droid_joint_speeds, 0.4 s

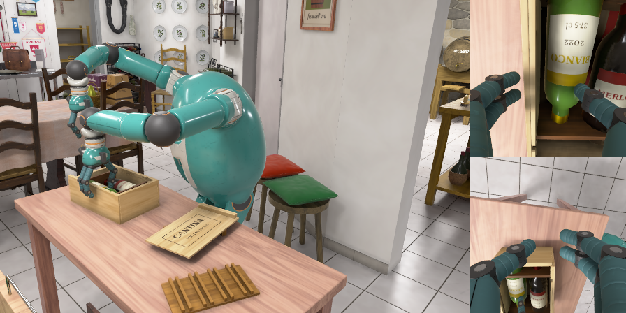R joints 119 57 -93 100 -68 81 34, 459 -123 1038, -1 -1 -100, -86 -51 1, 28, tips 0 -23 146, 12 22 146, -12 22 147. L joints 86 59 -70 106 -91 87 -86, 451 163 922, -1 0 -100, -89 -46 1, 64, tips 0 40 145, 12 -41 147, -12 -40 147. Torso joints 468. Base. Camera 576 1388 1441, -43 -84 -33, -90 44 3

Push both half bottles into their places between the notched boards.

[0.00, 0.00, 0.00, 0.00, 0.00, 0.00, 0.00, 0.77, 0.000, 0.000, 0.000, 0.000, 0.000, 0.000, 0.000, 0.000, 0.000, 0.00, 0.00, 0.00, 0.00, 0.00, 0.00, 0.00, 0.47, 0.000, 0.003, 0.001, 0.000, 0.000, 0.000, 0.000, 0.000, 0.000, 0.000, 0.000, 0.000, 0.000]
